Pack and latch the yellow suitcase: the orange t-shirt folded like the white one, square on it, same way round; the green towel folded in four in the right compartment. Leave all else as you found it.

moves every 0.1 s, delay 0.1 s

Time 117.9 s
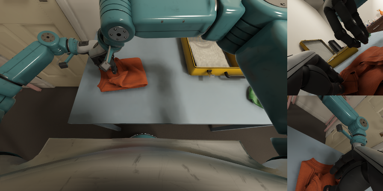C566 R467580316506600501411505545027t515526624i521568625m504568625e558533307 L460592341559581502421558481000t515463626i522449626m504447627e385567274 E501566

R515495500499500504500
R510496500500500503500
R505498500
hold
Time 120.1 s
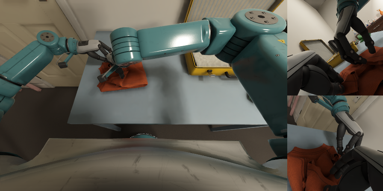C566 R474592320500600500445500584027t515526624i521568625m504568625e561541307 L460592341558581502421558481000t515463626i522449626m504447627e385567274 E501566

hold
hold
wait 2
Rt500504500i500496500m500495500
R501500500t500505500
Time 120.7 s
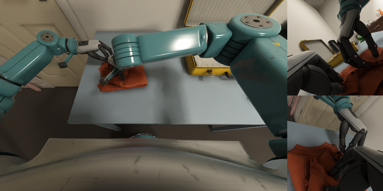C566 R474594320500600500445500583026t515526624i521568625m504567625e561543307 L460592341558581502421558481000t515463626i522449626m504447627e385567274 E501566

R501500499i500496500m500495500
R501501498t500504500i500495500m500495500
R501501498t500504500m500495500e501497500
Rt500504500i500495500m500494500
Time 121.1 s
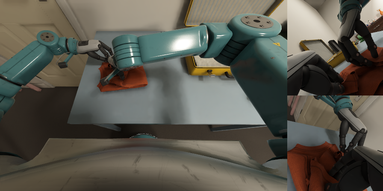C566 R474594319500600500445500583013t515532624i521561625m504560626e561542307 L460592341558581502421558481000t515463626i522449626m504447627e385567274 E501566

R501500499t500504500i500495500m500494500
Rt500504500i500495500m500494500
R501501499t500504500i500495500m500494500
R501500498t500505500i500495500m500494500
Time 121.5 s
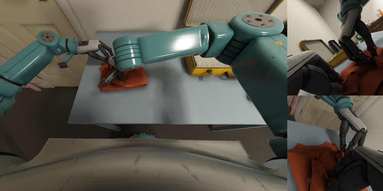C566 R474595319500600500445500583002t515537624i521555626m504552626e561542307 L460592341558581502421558481000t515463626i522449626m504447627e385567274 E501566

R501500499t500505500i500494500m500494500
Rt500506500i500494499
Rt500508499i500493498
Rt500506498i500496499m501496498
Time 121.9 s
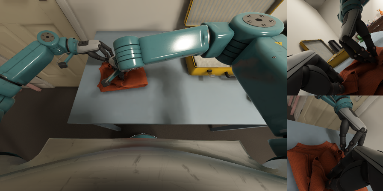C566 R475595319500600500445500583000t515537626i521552626m504549627e561542307 L460592341558581502421558481000t515463626i522449626m504447627e385567274 E501566

Rt501511497i499493498m501495497
Rt501515495i498491496m501494496
Ri499491497
hold
hold
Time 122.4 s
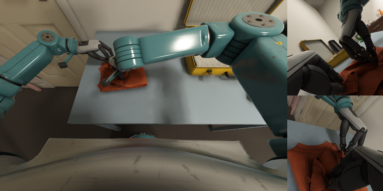C566 R475595319500600500445500583000t515538626i522551626m504549627e561542307 L460592341558581502421558481000t515463626i522449626m504447627e385567274 E501566

R498497499
R496493498
R496491497
R496491498
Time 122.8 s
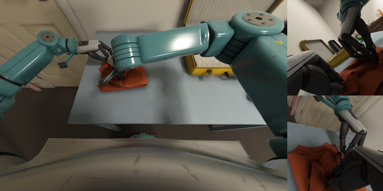C566 R474593318500600500445500583000t515538626i522550626m504549627e561542307 L460592341558581502421558481000t515463626i522449626m504447627e385567274 E501566

R496490498
R495490498
R495491498
R496492498
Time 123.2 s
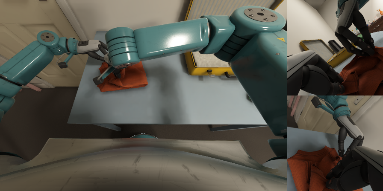C566 R471588317500600500445500583000t515538625i522550626m504549627e558539307 L460592341558581502421558481000t515463626i522449626m504447627e385567274 E501566

R498495499
R499498499
hold
hold
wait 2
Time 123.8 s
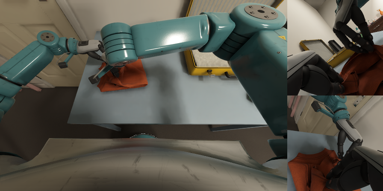C566 R471587317500600500445500583000t515538625i522550626m504549627e558538307 L460592341558581502421558481000t515463626i522449626m504447627e385567274 E501566

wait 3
R497500498500499499500
R494500495500497497500
R491500491500495495500
R489500489500494494500
R486501487500492492500
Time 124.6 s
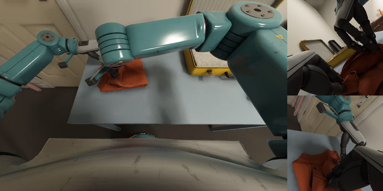C566 R469587315504600500442502581000t515538625i522550626m504549627e554538307 L460592341558581502421558481000t515463626i522449626m504447627e385567274 E501566

R485501487499491491500
R486502488499491490500
R486503489499492490500
R487506490499493490500m500493497e474493493
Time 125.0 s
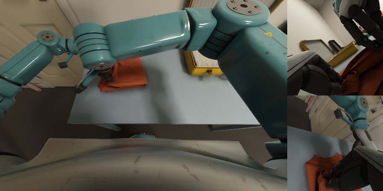C566 R464588310517599500433511574000t515539625i522550626m504549627e545535305 L460592341558581502421558481000t515463626i522449626m504447627e385567274 E501566

R488508491498493490500
R490510493498493491500
R492510495499494492500t501515495i498491497e482508493
R494508496499496494500e485511494
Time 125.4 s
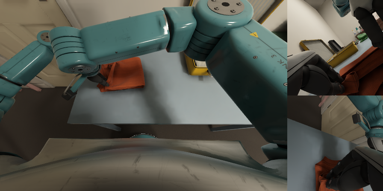C566 R459591306531595500428523566000t515539625i522550626m504549627e534534302 L460592341558581502421558481000t515463626i522449626m504447627e385567274 E501566

R495506497499497495500e489510495
Re494506497
Rt502515495
R500500500
